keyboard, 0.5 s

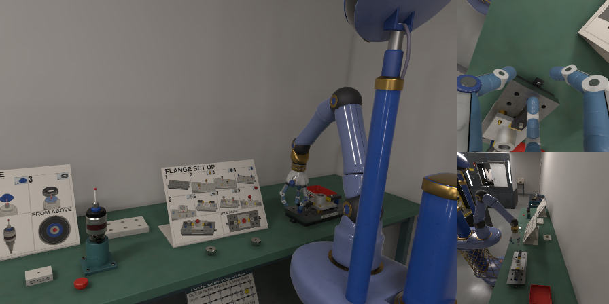R 306 528 1343, 0 100 0, -58 0 82, 51, tips 0 -34 147, 29 17 146, -29 17 146. Base. Camera 641, 1 23 97, 100 -5 0

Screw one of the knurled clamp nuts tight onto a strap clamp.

> a87 f18 s83 q2
